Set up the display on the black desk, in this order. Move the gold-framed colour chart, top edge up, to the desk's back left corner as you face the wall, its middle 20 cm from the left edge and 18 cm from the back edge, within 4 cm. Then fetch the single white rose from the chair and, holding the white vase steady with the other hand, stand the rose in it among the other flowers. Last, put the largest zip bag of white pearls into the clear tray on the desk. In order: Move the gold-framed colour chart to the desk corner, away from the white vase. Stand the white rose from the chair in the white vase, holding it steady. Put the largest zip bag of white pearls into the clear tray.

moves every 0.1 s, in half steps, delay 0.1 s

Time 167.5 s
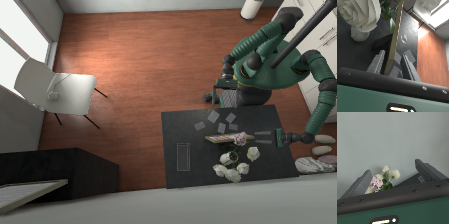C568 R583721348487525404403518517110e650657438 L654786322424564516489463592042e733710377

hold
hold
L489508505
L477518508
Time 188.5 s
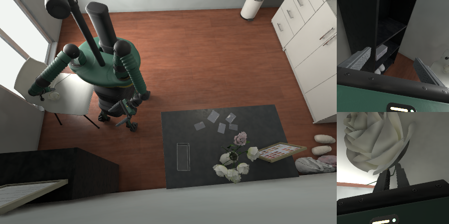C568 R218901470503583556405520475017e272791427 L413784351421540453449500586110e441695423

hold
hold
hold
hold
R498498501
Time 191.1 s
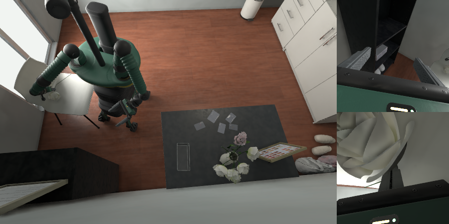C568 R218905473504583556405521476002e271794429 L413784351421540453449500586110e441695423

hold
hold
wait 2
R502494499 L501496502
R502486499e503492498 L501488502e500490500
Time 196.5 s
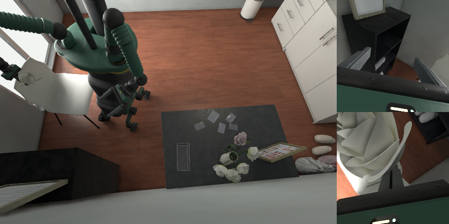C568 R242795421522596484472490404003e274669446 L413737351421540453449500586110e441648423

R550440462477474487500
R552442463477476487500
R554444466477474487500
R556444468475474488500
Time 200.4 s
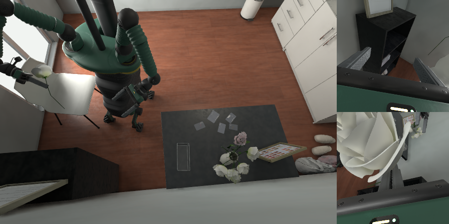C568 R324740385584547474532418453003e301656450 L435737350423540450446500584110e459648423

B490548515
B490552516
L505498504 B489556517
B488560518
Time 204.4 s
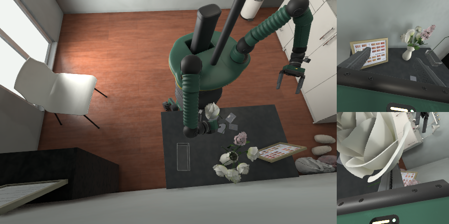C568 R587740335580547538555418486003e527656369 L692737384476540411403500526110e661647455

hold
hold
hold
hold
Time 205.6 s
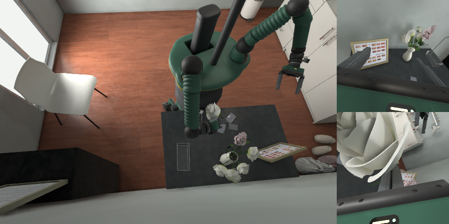C568 R588740334579547538555418487003e528656367 L691738383477539411403500525110e662648455

R489490498 L443536447491504504500
R486488497498500501500 L439542440489504502500
R484488498 L436542439489504502500
R482486498 L436542439491504504500
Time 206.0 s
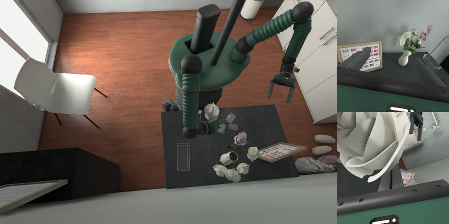C568 R585738333579548538556418487003e528656368 L679747370473531409404500528110e670652450

R481486496500502500500 L436542439491504504500
R478484495 L436542439489504502500
R478482495 L434540440489504502500
R478482495498500501500 L433540442489504505500
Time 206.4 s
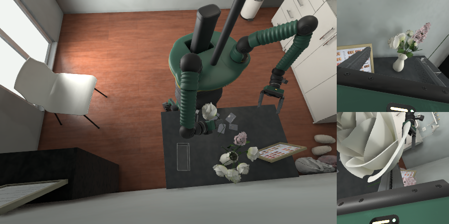C568 R581735332580548537556418487003e527655370 L666756358470525408405499531110e681663441

R479484494 L433540442489504505500
R481484496 L433540442489502502500
R482486498500500500500 L434540440489504502500
R483488497 L434540440489504502500
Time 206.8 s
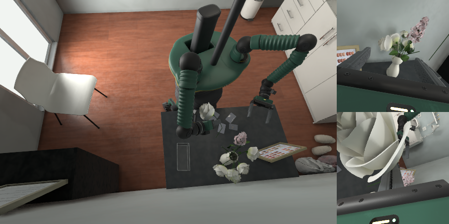C568 R577732331579549537556418488003e526655371 L652765345466516407406499534110e689679427

R486488497498500501500 L436542439491504504500
R487488499 L438540443491504504500
R490490499 L443536447489502502500
R494492502 L455528458492502503500
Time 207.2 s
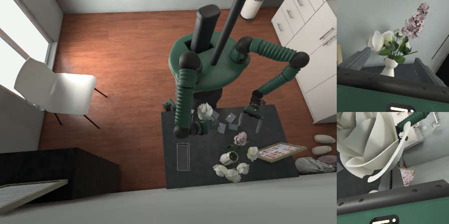C568 R573730329579550536557418488003e525655371 L636776330462507408407500538110e690698413

R494494502 L468520473494502502500
L485508488
hold
L501496502
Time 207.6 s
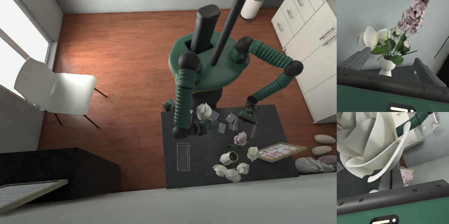C568 R572730329579549536557418488003e525655371 L630780325461503408408500539110e687708407

hold
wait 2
R502494503
R503494505500502500500
hold
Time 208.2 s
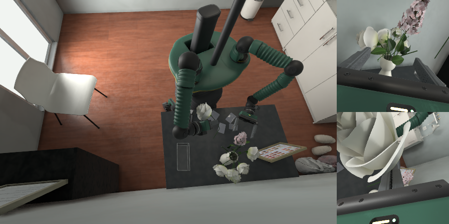C568 R572729329579549536557418488003e525655371 L630780324462504408408500538110e687708407

hold
hold
R506490501 L494520499502496499500
R512480497500498500500 L487546492503494501500
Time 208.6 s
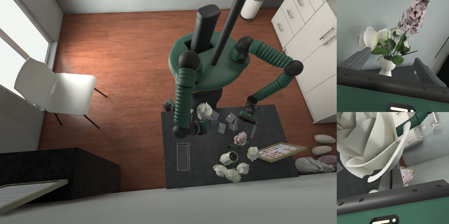C568 R573729329579549535556418487003e525654372 L630780324462503408408500538110e687708407

R518472491 L481570486504490499500
R523468487500498500500 L479588483506488498500
R526462485500498500500 L476596482506486498500
R529458483500498500500 L477596479506486498500e457588475
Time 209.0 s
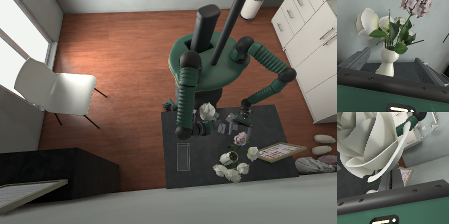C568 R576724327579550536557419488003e527654372 L627795321468506406405500532110e683722402

R534458480500498500500 L477592472506486498500e448580477
R538462477500496500500 L480584463508486497500
R541468475 L486568449508486497500
R544474473499498498500 L490554437506486498500
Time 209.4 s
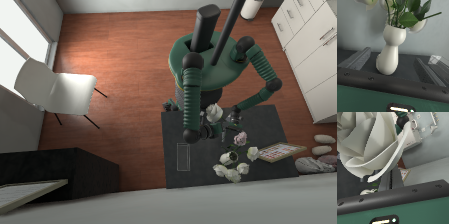C568 R583716322577550539558419490003e529655369 L622815314478511403403500523110e673740397

R546482472497498499500 L492538433504490499500
R549488472498498501500 L492522433504494499500
R547492474 L492512433
R546496475500498500500 L491506436
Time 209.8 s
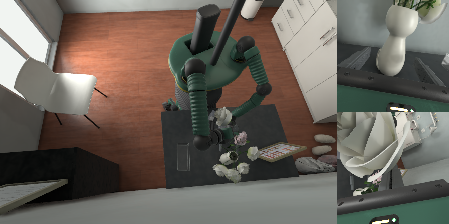C568 R593713315576551540558419491003e533658364 L619825300485514402401500516110e662750394

R541498478 L492502445
R534498482 L495500456500500500468
R524496489499500498500 L498498475
R517496493
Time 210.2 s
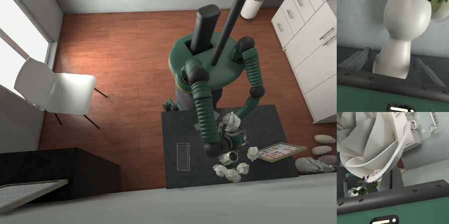C568 R601713309576551541558419492003e536663358 L617827287485514402401500515104e653754393

hold
hold
R501496504
L501494502500500500493
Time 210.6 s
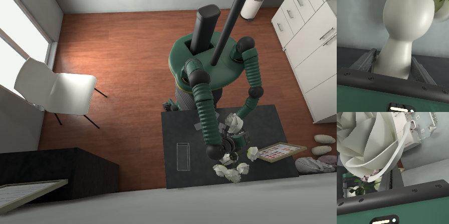C568 R604713308576550541558419492003e537665356 L617827286485514402401500515083e652754393

L501494502500500500504
hold
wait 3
L499492503
L499490503
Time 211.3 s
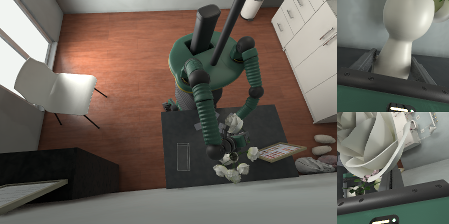C568 R604713308576550541558419492003e537665356 L617827286485515402401500515083e652754393

hold
hold
hold
R504518502 L501498504
R504542499499500503500 L501500504
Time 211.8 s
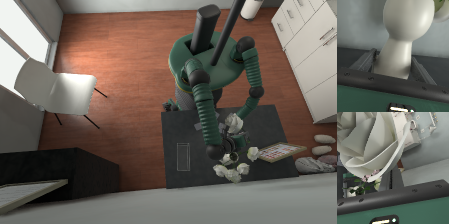C568 R604713308576550541558419492003e537665356 L617826286485515402401500515083e653753392

R505556497
R507560496 L501496502
R507564496
R505564497499500503500
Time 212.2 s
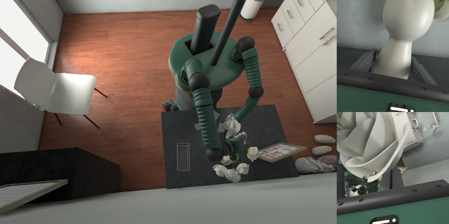C568 R605724306575551542559419492003e538669353 L617827286485515402401500515083e652754393

R506560498
R508556497
R506552498501500502500
R505546497
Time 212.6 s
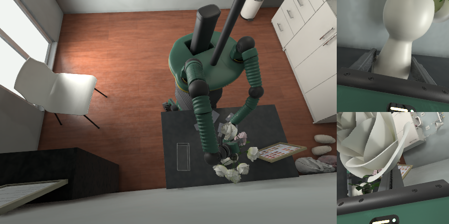C568 R606738305575551542559420492003e538675348 L617827286485515402401500515083e652754393

R503542498499498503500
R503542498
R503542498501498502500
R503540498
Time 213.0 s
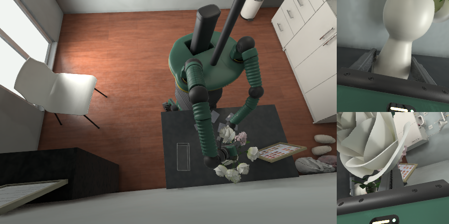C568 R606748304574552543560421492003e539681344 L617827286485515402401500515083e652754393

R502538499500498500500
R500536500
R500534500500498500500
R500530500499496498500
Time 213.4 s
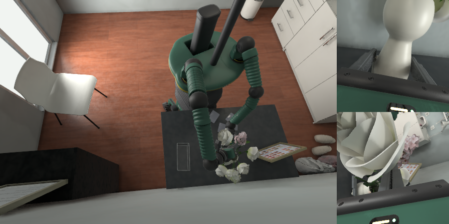C568 R607758303573552545561421493003e540688341 L617827286485515402401500515083e652754393

R499528498499496498500
R500528500501496497500
R498528501499496496500
R497526502498498494500
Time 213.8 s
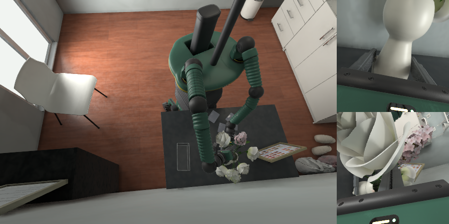C568 R607765302572550547559420494003e541695338 L617827286485515402401500515083e652754393

R497524502498498494500
R497524502500498493500
R496524501499498491500
R496522501501500490500
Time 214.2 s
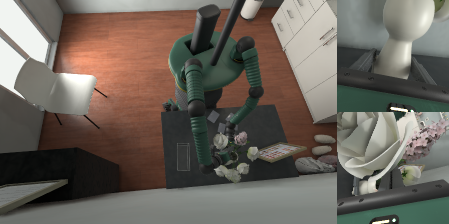C568 R606772301574547549555417496003e540702336 L617827286485515402401500515083e652754393

hold
R499500503
hold
hold
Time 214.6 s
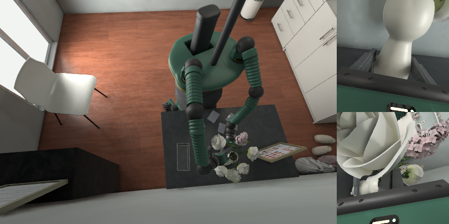C568 R605775301576543549552414496003e539707335 L617827286485515402401500515083e652754393

R501502504500500500524
R501506504
R502506503
R502506503
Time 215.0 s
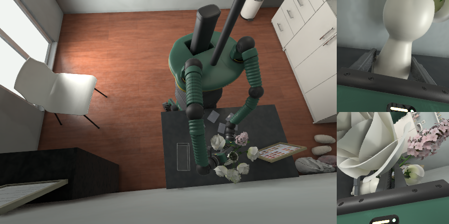C568 R605776301576543549552414495017e539708335 L617827286485515402401500515083e652754393

hold
R499498503
R491496497
R479496490500502500500
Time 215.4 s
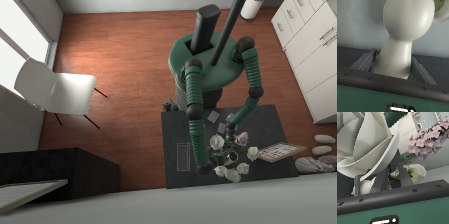C568 R605777301576543549552414495027e539709335 L617827286485515402401500515083e652754393

R473496484
R471496481499502498500
R472496480499504498500
R474496479500504500500
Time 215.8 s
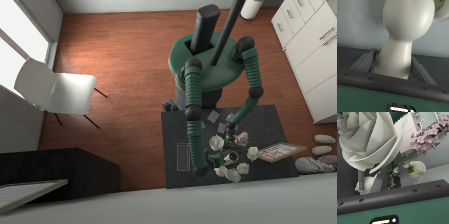C568 R599777297577543548551414495027e538713335 L617827286485515402401500515083e652754393

R483496489
R496496501
hold
hold
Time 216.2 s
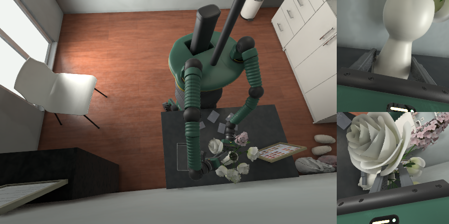C568 R596777293577543546551414494027e537718335 L617827286485515402401500515083e652754393

hold
hold
R504478495500506500500
R504460485500512500500
R498444479498514501500
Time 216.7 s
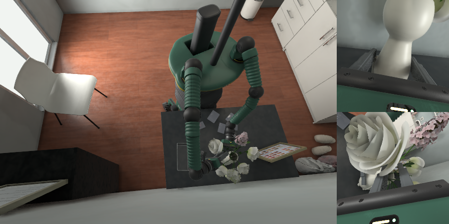C568 R596776293578543545551414493027e537717335 L617827286485515402401500515082e652754393

R491434479498514501500 L501496502500500500528
R472426483500512500500
R455424489500510500500
R450428493500508500500 L499496503
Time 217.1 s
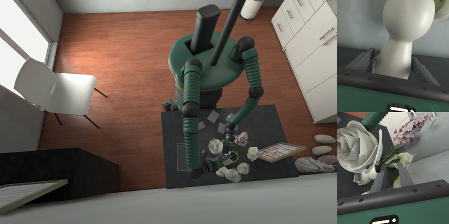C568 R593763288582543537550414488027e532705336 L617827286485515402401500515099e652754393

R452432496499506498500 L500496507
R463446498499504498500 L505492526
R477462501502502499500 L509488547
R489480502 L510488563
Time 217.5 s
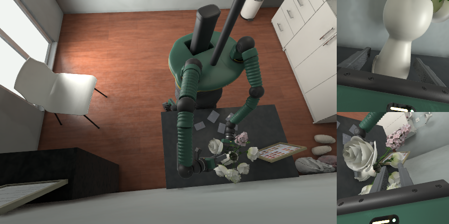C568 R583749286584543532549414486027e526697339 L617827288485515402401500515110e654753393

R498492504500500500500 L514486572
L529476572500510500500e557460510
L544466567503520498500
L557460558505530497500
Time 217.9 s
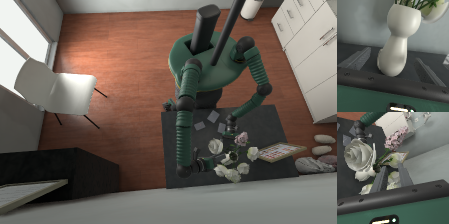C568 R581747285584543532549414485027e526697339 L621824302483515403402500518110e666747395

L565456551505534497500
L571456549508536497500
L571456549508538497500
L569458550508536497500
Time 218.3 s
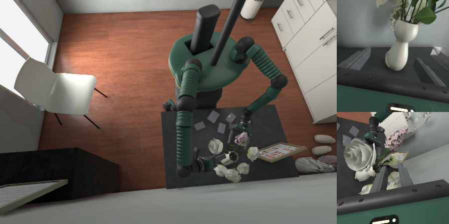C568 R581747285584543532549414485027e526697339 L635815314461520410408501540110e680729400

L565462548509532496500e514440510
L551468538507526496500e505458504
L535476527503520498500
L520488516502512499500
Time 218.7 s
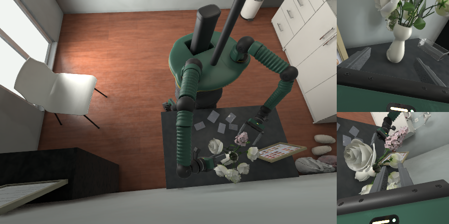C568 R581747285584543532549414485027e526697339 L648807323443526423420500560110e685716403

hold
L501496502
hold
B499500499
